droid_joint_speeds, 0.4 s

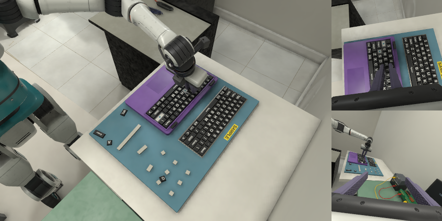R joints 6 29 28 129 -85 80 -49, 432 -206 1117, 54 82 -19, 83 -48 29, 128. L joints 66 58 -64 79 -122 98 104, 511 509 904, 1 33 -94, 100 -3 0, 16. Torso joints 380. Base. Camera 747 79 1559, -33 39 -86, 79 62 -2

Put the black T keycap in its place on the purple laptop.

[0.00, 0.00, 0.00, 0.00, 0.00, 0.00, 0.00, 0.00, -0.01, 0.00, 0.00, -0.01, 0.00, -0.01, 0.00, 0.83, 0.000, 0.000, 0.000, 0.000]
